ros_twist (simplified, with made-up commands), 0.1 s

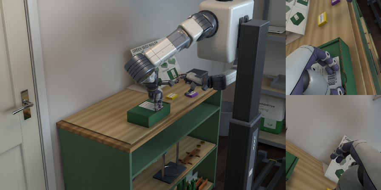R 260 -7 152, 69 0 -72, 72 -2 69, 68, tips 15 5 125, 24 88 125, 6 88 125, -10 40 66, -21 39 60. L 309 164 84, -1 4 -100, -33 94 4, 32, tips 15 -22 124, 24 -69 125, 6 -70 125, -10 -40 66, -21 -39 59. Base. Camera -676 1732 903, 52 -76 -38, -82 -57 0

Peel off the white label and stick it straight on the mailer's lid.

right_twist: {linear: {x: 0.000, y: 0.000, z: 0.000}, angular: {x: 0.00, y: 0.00, z: 0.00}}
right_gripper: {position: 0.068}
right_thumb: {thumb_x: 0.000, thumb_y: 0.000, thumb_z: 0.000}
right_index: {index_x: 0.000, index_y: 0.000, index_z: 0.000}
right_middle: {middle_x: 0.000, middle_y: 0.000, middle_z: 0.000}
right_ring: {ring_x: 0.000, ring_y: 0.000, ring_z: 0.000}
right_little: {little_x: 0.000, little_y: 0.000, little_z: 0.000}
left_twist: {linear: {x: 0.000, y: 0.000, z: 0.000}, angular: {x: 0.00, y: 0.00, z: 0.00}}
left_gripper: {position: 0.039}
left_thumb: {thumb_x: 0.000, thumb_y: 0.000, thumb_z: 0.000}
left_index: {index_x: 0.000, index_y: 0.000, index_z: 0.000}
left_middle: {middle_x: 0.000, middle_y: 0.000, middle_z: 0.000}
left_ring: {ring_x: 0.000, ring_y: 0.000, ring_z: 0.000}
left_little: {little_x: 0.000, little_y: 0.000, little_z: 0.000}
cmd_vel: {linear: {x: 0.000, y: 0.000}, angular: {z: 0.00}}
